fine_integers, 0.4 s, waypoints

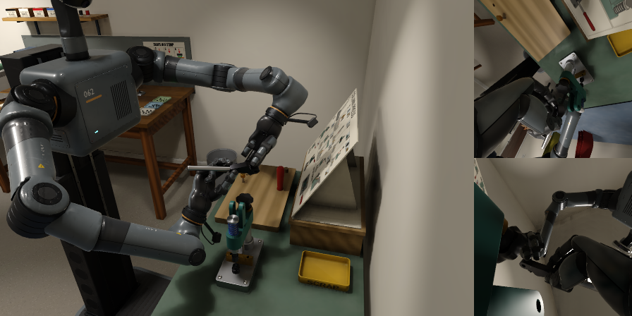R 539 -56 291, 73 21 65, -55 74 38, 8, tips 16 33 124, 24 57 125, 6 58 124, -13 42 57. L 577 -12 288, -10 -96 -26, 51 -28 82, 18, tips 18 -30 123, 25 -67 124, 6 -62 124, -14 -43 56. Base. Camera 865 -737 742, -36 80 -48, 92 39 -4
53939,-5612,29087,1105,8760,7558,774,1650,3329,12352,2442,5742,12508,560,5764,12413,-1345,4187,5738,57749,-1213,28764,18135,4259,-4624,1768,1779,-3038,12326,2532,-6672,12433,560,-6242,12417,-1354,-4268,5638,0,0,0

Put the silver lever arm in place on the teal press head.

53931,-5601,29182,1105,8751,7560,0,2086,6466,10961,2341,3933,11714,560,4452,11724,-1340,4237,5684,57672,-1200,28741,18135,4260,-4625,3767,1731,-2033,12327,2578,-7417,12495,560,-7243,12417,-1343,-4040,6444,-1,2,0
